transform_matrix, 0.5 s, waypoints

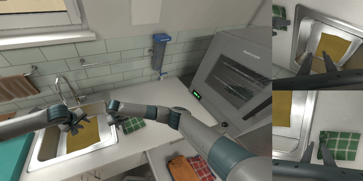R 485 135 935, 6 -4 -100, 42 -90 6, 31. L 448 356 1030, 32 1 -95, -73 65 -24, 39. Base. Head 3 45. Camera 137 8 1669, 70 4 -71, 5 -100 0
right matrix: 0.905 0.421 0.059 0.485 0.424 -0.905 -0.044 0.135 0.034 0.065 -0.997 0.935; gripper: 0.031
left matrix: -0.608 -0.726 0.321 0.448 -0.764 0.645 0.013 0.356 -0.217 -0.237 -0.947 1.030; gripper: 0.039
base: 0.000 0.000 0.000
head: 0.054 0.784

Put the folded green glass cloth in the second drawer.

right matrix: 0.906 0.422 0.042 0.490 0.421 -0.907 0.023 0.130 0.048 -0.003 -0.999 0.976; gripper: 0.052
